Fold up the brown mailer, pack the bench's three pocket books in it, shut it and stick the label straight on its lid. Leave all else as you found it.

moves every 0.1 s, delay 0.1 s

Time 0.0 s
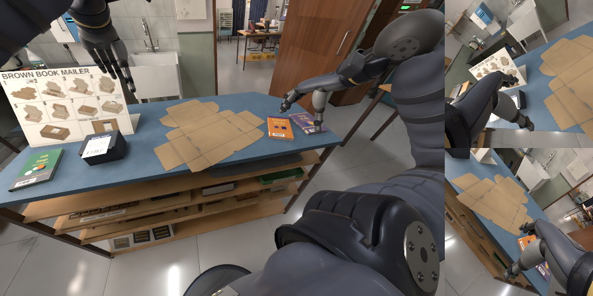C544 R553560345500600500445500584096t515488623i521606624m504606625r487607622l472604602e617567298 L433538358500600500555500416096t515512623i521394624m504394625r487393622l472396602e410524274 E467544

hold
R500498500 L500498500
R500493500e500493500 L500493500e500493500
R500486500e500486499 L500486500e499486500
R500479499e500479499 L500479499e499479500
R500475499e500476501 L500475499e501476500
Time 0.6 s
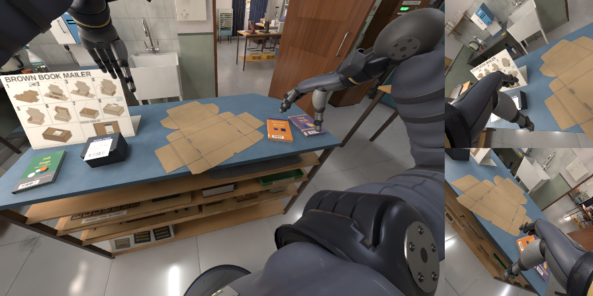C544 R553560345500600500445500584096t515488623i521606624m504606625r487607622l472604602e617568298 L433538358500600500555500416096t515512623i521394624m504394625r487393622l472396602e410525274 E467544

R499473500e499475504 L500472499e502475500
R500474500e499476503 L500474500e502476500
R500477500e500478501 L500477500e500478500
R500478500e500478500 L500478500e500478500
R500477499e500477500 L499477500e500477500
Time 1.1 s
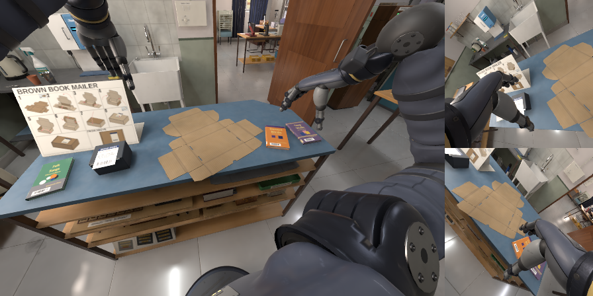C544 R553559345500600500445500584096t515488623i521606624m504606625r487607622l472604602e617568299 L434537358500600500555500416096t515512623i521394624m504394625r487393622l472396602e411524274 E467544

R500477499e500477500 L499477500e500477500
R500478500e500478499 L500479499e499478500
R500478500e500478499 L500478499e500478500
R500479500e500479499 L500479500e500479500
R500482500e501480498 L500481500e499480500
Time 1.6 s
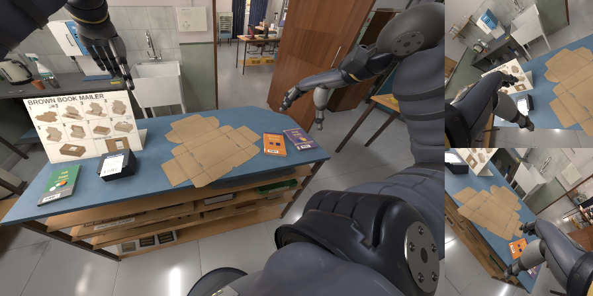C544 R553559345500600500445500584096t515488623i521606624m504606625r487607622l472604602e617567299 L433537358500600500555500416096t515512623i521394624m504394625r487393622l472396602e411524274 E467544

R500487500e501484495 L500487500e497484500
Re501490496
R499498500
hold
hold
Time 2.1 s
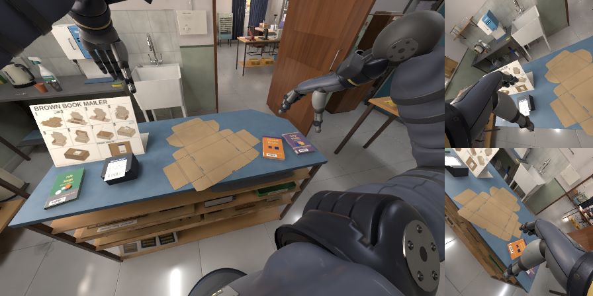C544 R553560345500600500445500584096t515488623i521606624m504606625r487607622l472604602e617567298 L433539358500600500555500416096t515512623i521394624m504394625r487393622l472396602e410524274 E467544

hold
R500499499
Li499500500m500504500
Li498500500m500524497r500516501l500505502
Li496500500m501550480r500544493l502529507
Li495500500m502554456r502561465l506557491
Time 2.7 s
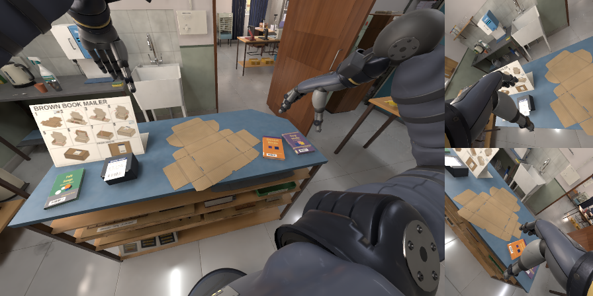C544 R553560345500600500445500584096t515488623i521606624m504606625r487607622l472604602e617567298 L433538358500600500555500416096t515512623i520394624m504403625r488398622l472397603e410524274 E467544

Lm502532457r503546448l507557463
Lm501511475r502518459l504531455
Lr501503483l500507469
Lm500501495l500500490
Lm500500496r500500495l501499495
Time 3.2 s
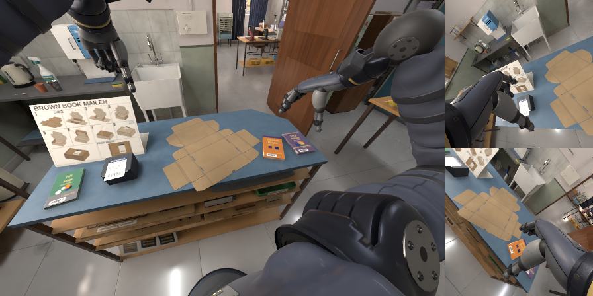C544 R553560345500600500445500584096t515488623i521606624m504606625r487607622l472604602e617567298 L433538358500600500555500416071t515512623i515396624m506456578r490460571l478462563e410524274 E467544

Ri499500500m500496500
Ri497500500m500476497r500484501l500495502 Lr500500498l500499499
Ri496500500m501450480r500456492l502471507 Lr500500499l501500500
Ri495500500m502446456r502439465l506443491 Ll501500500
Rm502468457r503454448l507443463 Ll500500499
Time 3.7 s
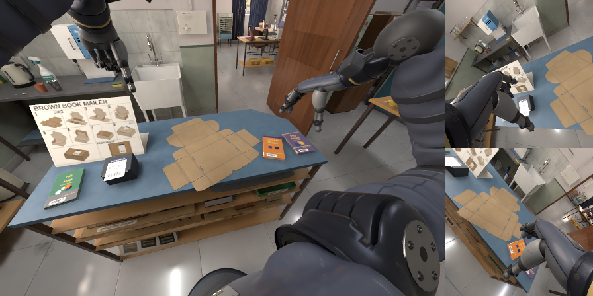C544 R553560345500600500445500584088t515488623i518605624m504577620r487585622l472594607e617567298 L433538358500600500555500416071t515512623i515396624m506456574r490460567l479461560e410524274 E467544

Rm501489475l504469455 Ll499500500
Rr501497482l500494469
Rm500499495l500500490
Rr500501496l501501496 Ll501500500
hold
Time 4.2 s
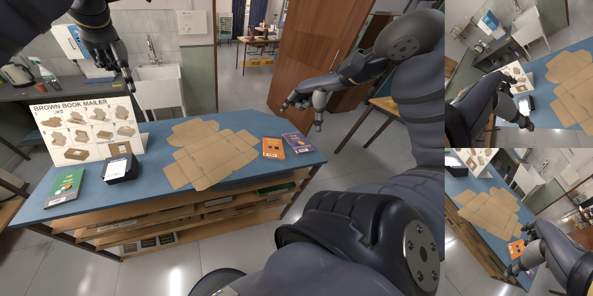C544 R553560345500600500445500584072t515488623i515605624m506544577r490539570l478539562e617567298 L433538358500600500555500416071t515512623i515396624m506456574r490460566l478461560e410524274 E467544

R499501500500499500500t500503501i500492502 L499501499500501499500t500497501i500503501
R491510503499493501500t500510502i500490502r500500499l500500499e498506502 L492516495498509495500t500490501i500505501
R481520506497486503500t500509502i500487503r500500498l500500499e498508502 L483533489495518491500i500505501
R473523507497482504500t500503500i500498500r500500499e499505501 L476543484495522489500i500503500
R471524506498481504500t500505501i500495501e497506504 L475544481497523488500i500499499
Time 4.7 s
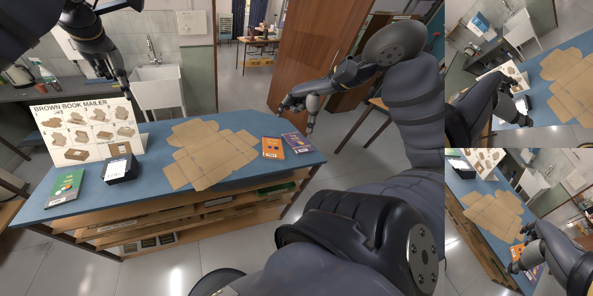C544 R547566347497600497434501575057t515497625i515593627m506544574r490540566l479539559e616569299 L429548355508600495539492408057t515503624i515405627m506456574r490460566l479461559e397535269 E467544

R471522504499480505500t500518502i501483501m500500497r500500498l500500498 L475542476499523488500i500497498
R470521502499480506500t500502500i500500499m500500501r500500501l500499500 L476541471501523489500i500496498
R469521501499481506500t500508500i500494500m500500499r500500499l500500499 L476539467504522490500i500496498
R467520500500481505500t500492499i500509499m500500502r500500501l500500501 L475538465506520491500i500494498
R465519498501481505500t500493499i500509499 L475535462508518493500t500494501i500497499
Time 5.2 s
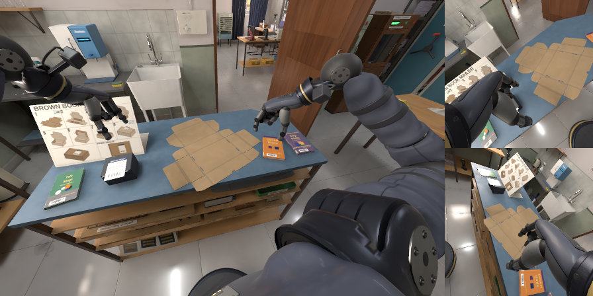C544 R533577349491599492413496550046t515505626i515587627m506544573r490540565l479539559e615568302 L418568342523597490500490401056t515502624i515407627m506456574r490460566l479461559e380555256 E467544

R464518496502481506500 L477533459509517495500t500500501i500493498e477534447
R464517494502481506500i500504499 L480531456510516497500t500501500i500496498
R464516493503481505500t500499499 L483528453510515499500
R463516492503482505500 L485526451510514501500
R462517490503482505500 L488524450511513503500
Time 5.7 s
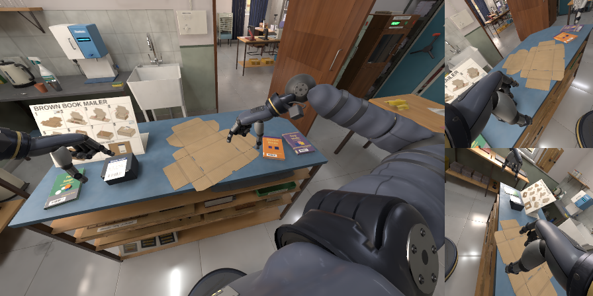C544 R513587347486599491402487516056t515498625i515596625m506544575r490540566l478539559e611560311 L407585320528596499469508405056t515502624i516406627m506456574r490460566l479461559e369573227 E467544

R463517488504481505500 L493522448511514505500
R464517487505481505500e476470526 L497519446510515507500t500497501i500495499
R466518486505481504500e471467527 L502516445509516509500t500487501i500504500m500500498r500500498l500500498
R469518486506482503500 L507514448509516509500t501477501i500516502m500500497r500500497
R479513490504488502500 L506509466506511506500t501474499i501524501m500500497r500500497l501500497
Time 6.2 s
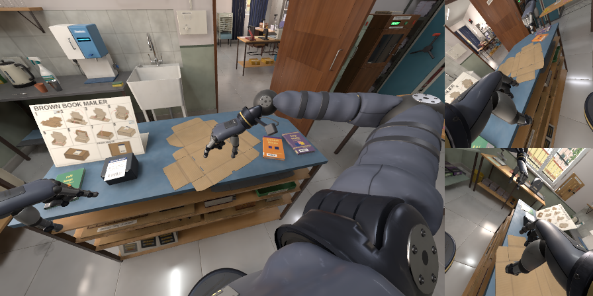C544 R494596341481598492404480480056t515498624i515596625m506544575r490540566l478539559e599544326 L403597292518598512443521420052t515498625i516406627m506456574r490460565l479461559e368576193 E467544

Lt500511499i500492498m500500502r500500502l500500502
L501500500t499522499m500500502r500500502l500500502
L501500502499500500500t499521499i499483497m500500502r500500502
Lm500500501r500500501l500500501
hold
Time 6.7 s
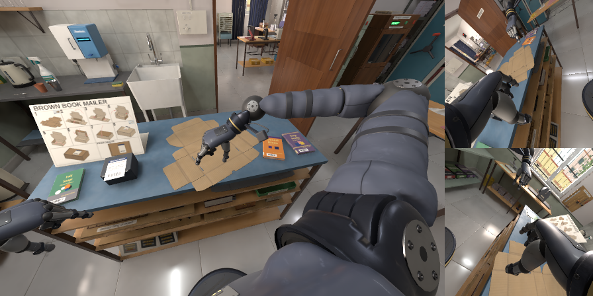C544 R488599338480598494407479470056t515498624i515596625m506544575r490540566l478539559e593541330 L404599283514598516435521427054t515500625i515405626m506456573r490460565l479461559e369572183 E467544

hold
L499500499
R500499500
hold
hold
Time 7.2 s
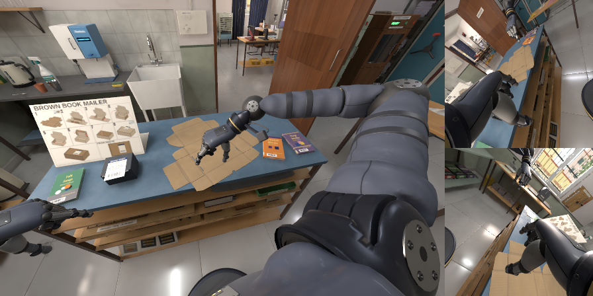C544 R488599338480598494407479470056t515498624i515596625m506544575r490540566l478539559e594541330 L404599283514598516435521427057t515502624i515404625m506456574r490460566l479461560e369572183 E467544

R500500499
hold
L500500500 B500500499
B500500494
B500500486
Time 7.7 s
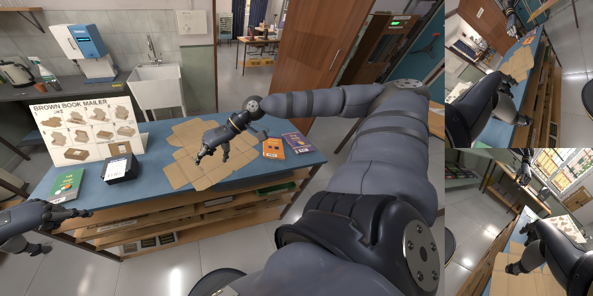C544 R488599338480598494407479470056t515498624i515596625m506544575r490540566l478539559e594541330 L404599283514598516435521427057t515502624i515404625m506456574r490460566l479461560e370572183 E467544

B500500478
R501500501 B500500471
L501500501 B500500464
R501500500 B500500457
B500500451
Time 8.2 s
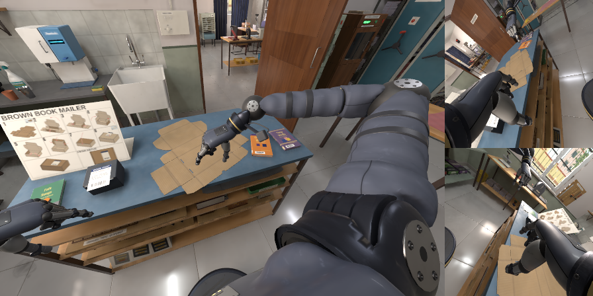C544 R488599338480598494407479470056t515498624i515596625m506544575r490540566l478539559e592541332 L404599283514598516435521427057t515502624i515404625m506456574r490460566l479461560e370572181 E467544

B500500445
R501500500 B500500439
B500500434
B500500430
L501499500 B500500426
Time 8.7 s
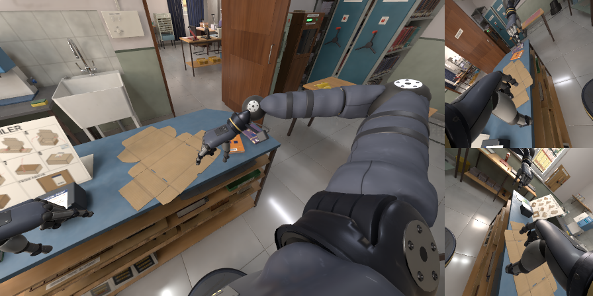C544 R488599338480598494407479470056t515498624i515596625m506544575r490540566l478539559e591541332 L404599283514598516435521427057t515502624i515404625m506456574r490460566l479461560e371572180 E467544

B500500422
L501500500 B500500420
R501500500 B500500418
B500500416
B500500415
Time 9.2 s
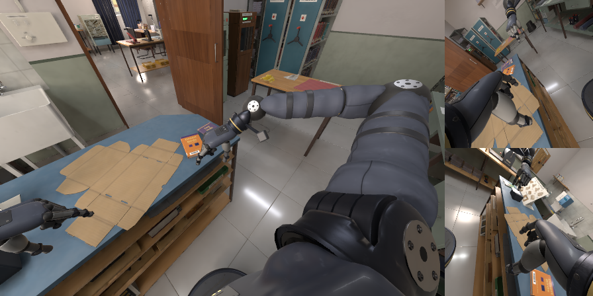C544 R489599338480598494407479470056t515498624i515596625m506544575r490540566l478539559e591541333 L404599284514598516435521427057t515502624i515404625m506456574r490460566l479461560e371572179 E467544

B500500416
B500500417
B500500418
B500500420
B500500423
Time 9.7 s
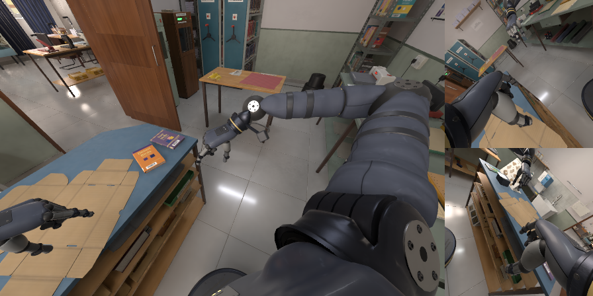C544 R489599338480598494407479470056t515498624i515596625m506544575r490540566l478539559e591541333 L404599284514598516435521427057t515502624i515404625m506456574r490460566l479461560e371572180 E467544

B500500426
B500500430
B500500435
B500500441
B500500446
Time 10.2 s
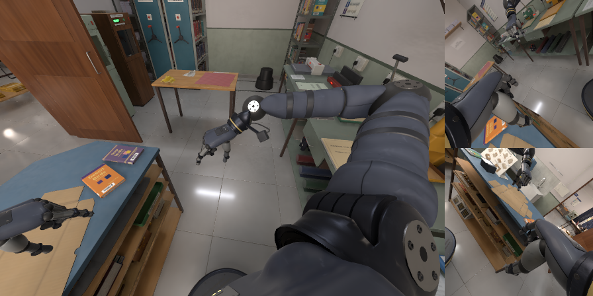C544 R489599338480598494407479470056t515498624i515596625m506544575r490540566l478539559e592541332 L404599284514598516435521427057t515502624i515404625m506456574r490460566l479461560e370572181 E467544

B500500452
R499499499 B500500459
L499500499 B500500466
B500500473
R499500500 B500500480
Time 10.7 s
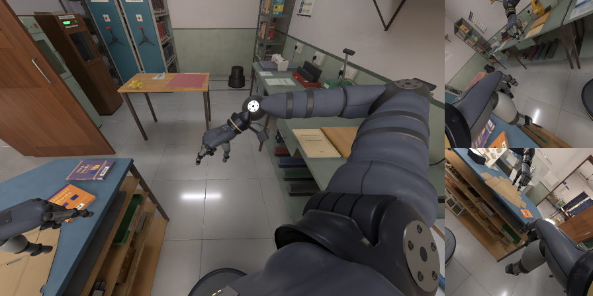C544 R488599338480598494407479470056t515498624i515596625m506544575r490540566l478539559e593541331 L404599283514598516435521427057t515502624i515404625m506456574r490460566l479461560e370572182 E467544

B500500488
R499500500
B507500499
B519500500
B533500500
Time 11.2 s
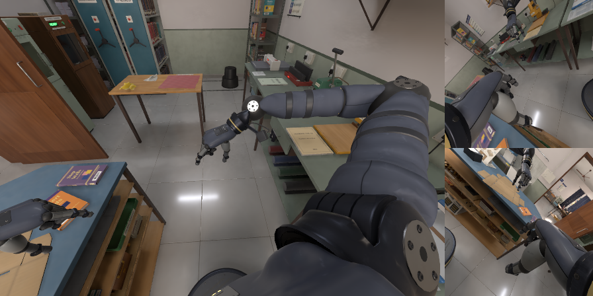C544 R488598338480598494407479470056t515498624i515596625m506544575r490540566l478539559e593541331 L404599284514598516435521427057t515502624i515404625m506456574r490460566l479461560e369572184 E467544

L497502504 B544500501
L497502504 B553500500
B559500500
B563500500
B563500500
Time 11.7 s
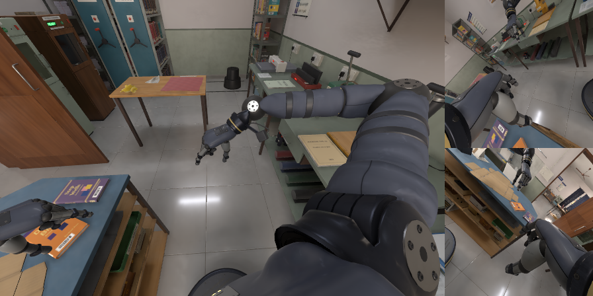C544 R488599338480598494407479470056t515498624i515596625m506544575r490540566l478539559e596541327 L404599283514598516435521427057t515502624i515404625m506456574r490460566l479461560e371572180 E467544

B559500500
B552500500
B543500500
B532500500
B519500500
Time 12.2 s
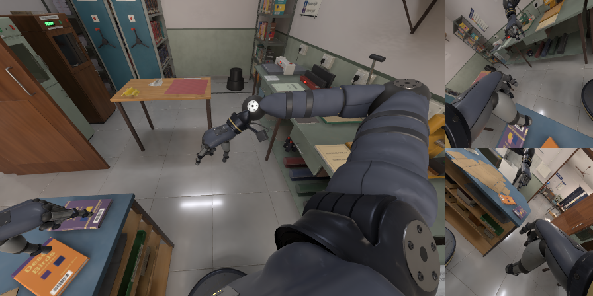C545 R488599338480598493407479470056t515498624i515596625m506544575r490540566l478539559e595541328 L404599283514598515435521427057t515502624i515404625m506456574r490460566l479461560e371572181 E467544

B507500501
B500500505
B499500513
B500500522
B500500529
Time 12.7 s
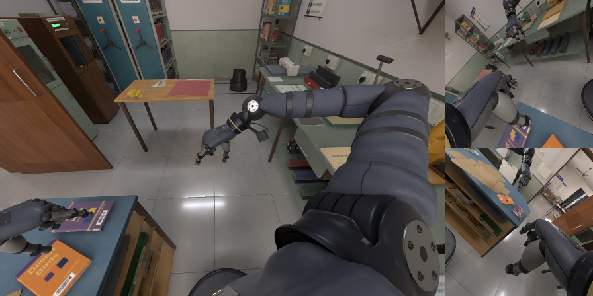C544 R488599338480598494407479470056t515498624i515596625m506544575r490540566l478539559e594541330 L404599283514598516435521427057t515502624i515404625m506456574r490460566l479461560e368572185 E467544

L498501501 B500500536
R499500499 B500500543
L500499498 B500500550
B500500556
R499500500 B500500562
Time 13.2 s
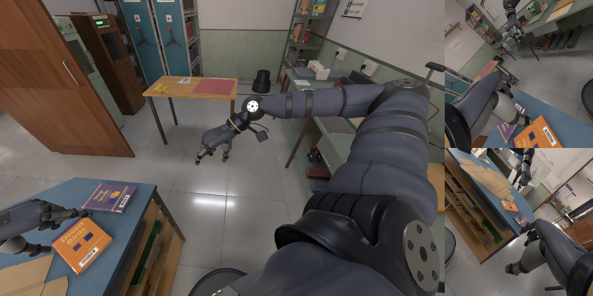C544 R488599338480598494407479470056t515498624i515596625m506544575r490540566l478539559e596541328 L404599283514598516435521427057t515502624i515404625m506456574r490460566l479461560e368572186 E467544

B500500567
L500500499 B500500571
B500500574
B500500578
B500500581
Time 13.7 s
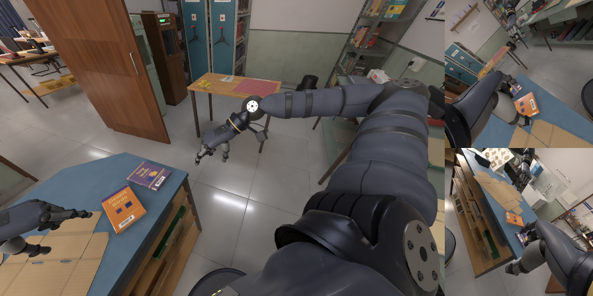C544 R488599338480598494407479470056t515498624i515596625m506544575r490540566l478539559e596540328 L404599283514598516435521427057t515502624i515404625m506456574r490460566l479461560e368572187 E467544

B500500583
R499500500500499500500 B500500584
L500500499 B500500584
R500499499500500500500 B500500584
B500500583
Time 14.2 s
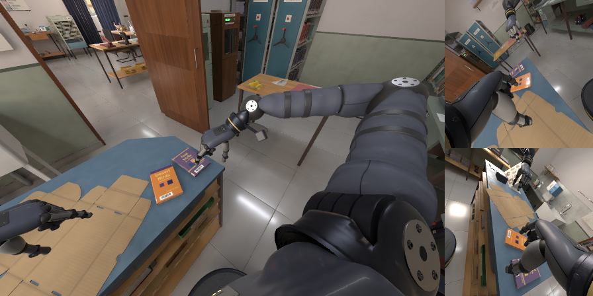C544 R488599338480598493407479469056t515498624i515596625m506544575r490540566l478539559e596540328 L404599283514598516435521427057t515502624i515404625m506456574r490460566l479461560e368572187 E467544

R501500500 B500500582
L500500500 B500500579
B500500576
B500500571
B500500567
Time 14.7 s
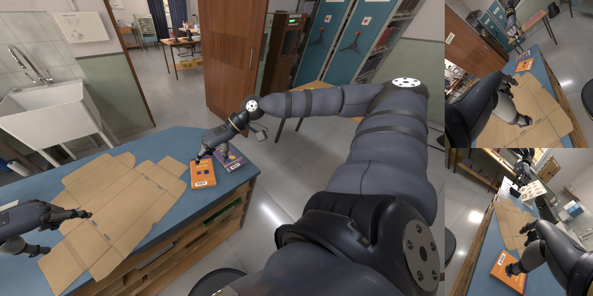C544 R488599338480598494407479469056t515498624i515596625m506544575r490540566l478539559e596540328 L404599283514598516435521427057t515502624i515404625m506456574r490460566l479461560e369572186 E467544

B500500562
B500500557
B500500550
R501500500 L501500501 B500500543
B500500536
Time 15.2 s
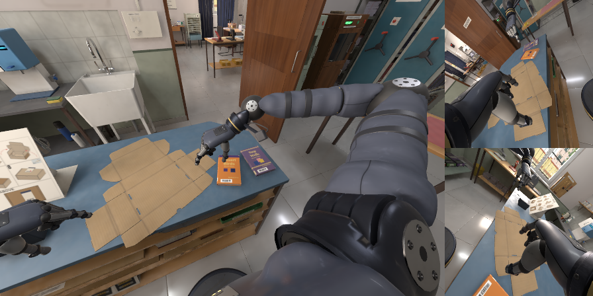C544 R488599338480598494407479469056t515498624i515596625m506544575r490540566l478539559e595540329 L404599283514598516435521427057t515502624i515404625m506456574r490460566l479461560e369572185 E467544

B500500530
B500500522
B500500514
R501500500 L501499501 B500500506
hold
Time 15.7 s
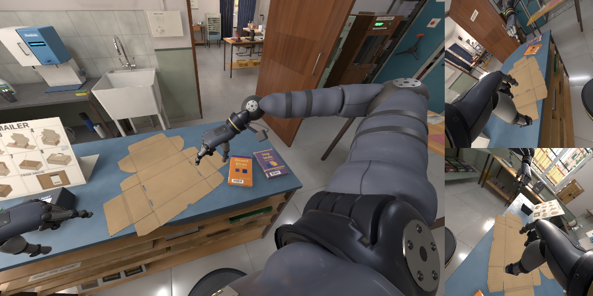C544 R488599338480598494407479469056t515498624i515596625m506544575r490540566l478539559e594540330 L404599283514598516435521427057t515502624i515404625m506456574r490460566l479461560e370572183 E467544

hold
hold
hold
E501500
E514501
E542502
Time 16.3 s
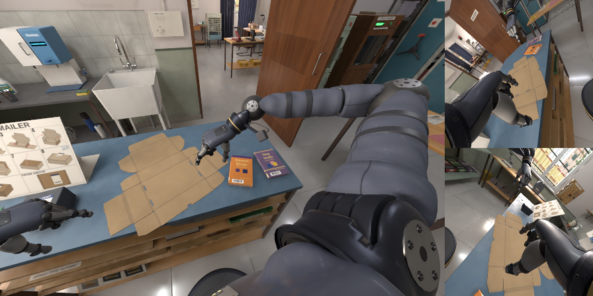C544 R488599338480598494407479469056t515498624i515596625m506544575r490540566l478539559e594541330 L404599283514598516435521427057t515502624i515404625m506456574r490460566l479461560e369572184 E467544

E574503
E599505
E606505
E592504
E560503
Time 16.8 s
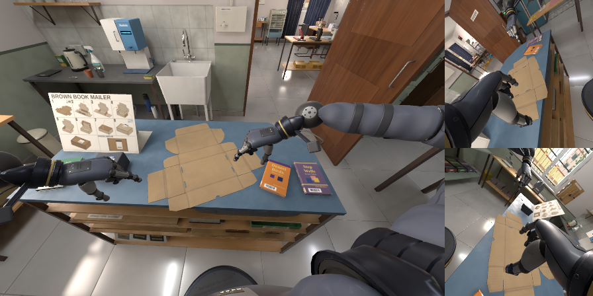C545 R527599334479598501402479505056t515498624i515596625m506544575r490540566l478539559e622540289 L429598314519598510413521456057t515502624i515404625m506456574r490460566l479461560e360572233 E488545

hold
hold
hold
hold
hold
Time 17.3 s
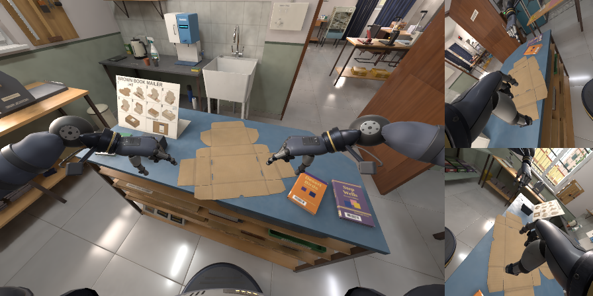C546 R547598326480598506406479525056t515498624i515596625m506544575r490540566l478539559e631540262 L447598326520598505405521475057t515502624i515404625m506456574r490460566l479461560e363572262 E500546

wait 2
R501500500
R504500501500501500500
R509499503501502499500
R515499504501503498500
R520499504501504498500e504501487
R523499505501505498500e504502486
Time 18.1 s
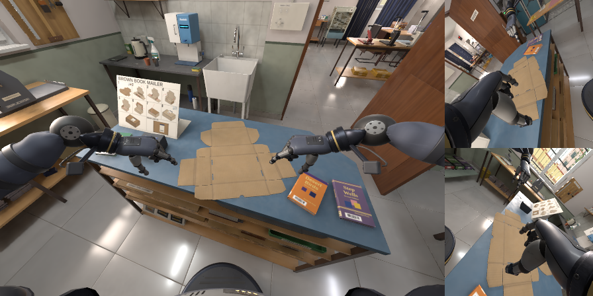C546 R551598327481598507406480528056t515498624i515596625m506544575r490540566l478539559e632541259 L447598326520598505405521475057t515502624i515404625m506456574r490460566l479461560e363572262 E500546

R526499506502506498500e504504484
R529501505502506498500e505510482
R531501504501506498500e505512481
R532502504501507499500e504513481
R531504503501507499500e504519481
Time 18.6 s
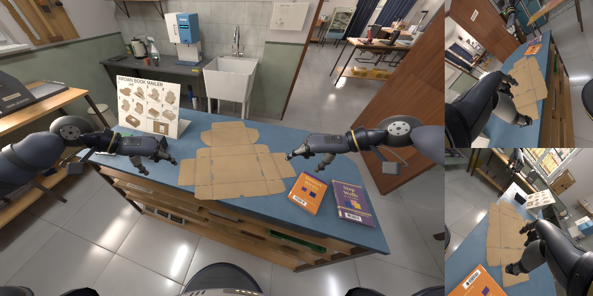C546 R568598330486598512409482538056t515498624i515596625m506544575r490540566l478539559e635546248 L447598326520598505405521475057t515502624i515404625m506456574r490460566l479461560e363572262 E500546

R529507502500506499500e503522484
R526509502499506500500e502523486
R521511502499505501500e500527490 Le500500500
R516513503499503502500e499530494
R510514505499502503500e497533500
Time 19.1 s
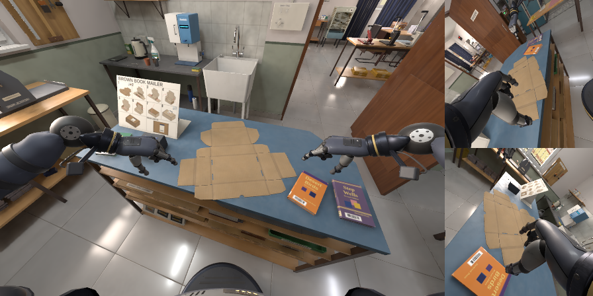C546 R581602331486598513414482547056t515498624i515596625m506544575r490540566l478539559e636557242 L447598326520598505405521475057t515502624i515404625m506456574r490460566l479461560e363571262 E500546

R504516505498500502500e496531504
R497516506498499502500e494530510
R491514509499497502500e492531514
R486513511499496502500e491528518 L499500500
R483512512499495501500e490524522 L500500500
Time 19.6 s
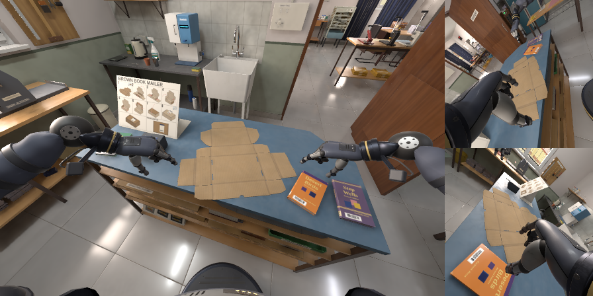C546 R580611335481598510414479546056t515498624i515596625m506544575r490540566l478539559e632578247 L447598326520598506405521475057t515502624i515404625m506456574r490460566l479461560e363571262 E500546

R480510512499494500500e489521524
R478507512499493499500e489516526 L500500500
R477505512499493499500e489512526
R477503511500493498500e489509526
R478502510500493498500e489507524
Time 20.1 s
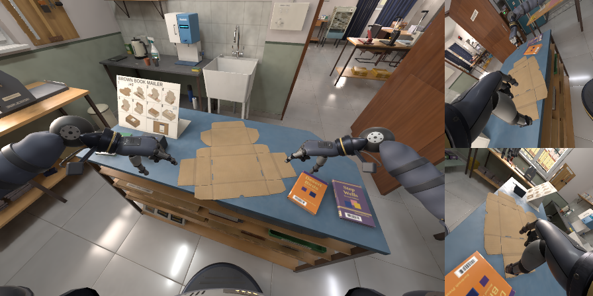C546 R570615341481598506409480537056t515498624i515596625m506544575r490540566l478539559e627585258 L447598326520598505405521475057t515502624i515404625m506456574r490460566l479461560e363571262 E500546

R480500510500493498500e490504523
R483499509500494497500e491502520
R486499507500495497500e492501516
R489499505501496498500e494500512
R492499503
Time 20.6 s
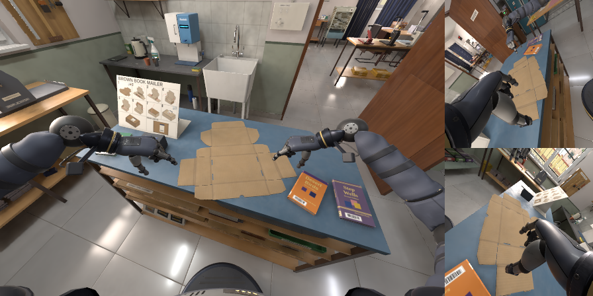C546 R560616346485599503404485525056t515498624i515596625m506544575r490540566l478539559e621588271 L447598326520598505405521475057t515502624i515404625m506456574r490460566l479461560e363571262 E500546

R495499502500499499500
hold
hold
hold
R500510499 L507511519500496500500
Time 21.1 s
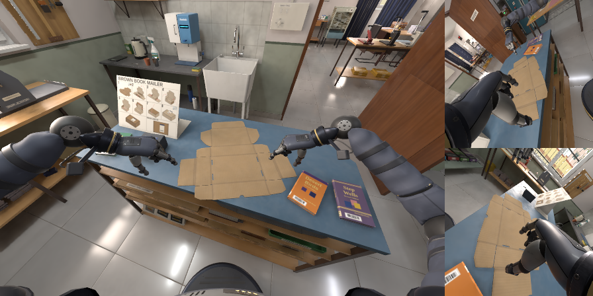C546 R558616347487599503404486524056t515498624i515596625m506544575r490540566l478539559e620588273 L447598326520598505405521475057t515502624i515404625m506456574r490460566l479461560e363571262 E500546

R500520499 L514522538500493500500
R500525501 L517527547500492500500
R501525502500499500500 L517527548500491500500
R500524500 L517526547501491500500
R500523499 L517526546501491500500
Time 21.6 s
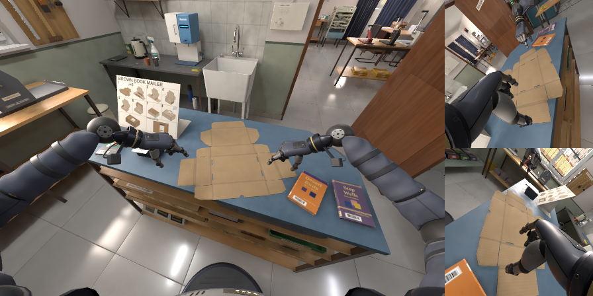C546 R558625347486599503404486523056t515498624i515596625m506544575r490540566l478539559e619591271 L453609344520598507409521464057t515502624i515404625m506456574r490460566l479461560e372582275 E500546

R500522499 L517526546501491500500
R500521500 L517527547501491500500
R500517500 L517527547501491501500
R500514500 L516526546501491501500
R500513500 L516526544501491500500
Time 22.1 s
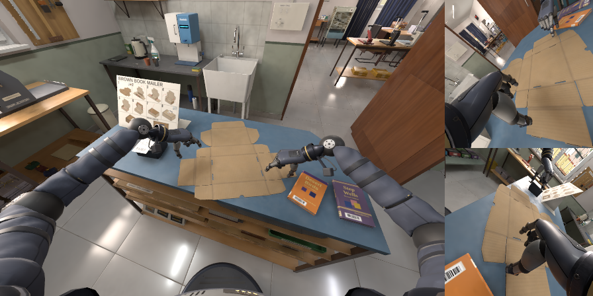C546 R558637347486599503404486523056t515498624i515596625m506544575r490540566l478539559e618595270 L463623369518598510416521451057t515502624i515404625m506456574r490460566l479461560e388591290 E500546

R500512500 L515527541501492500500
R500511500 L510528530501494500500
R500509500 L505528517
R500507499 L502525507501498500500e508506501
R499504499 L500519502
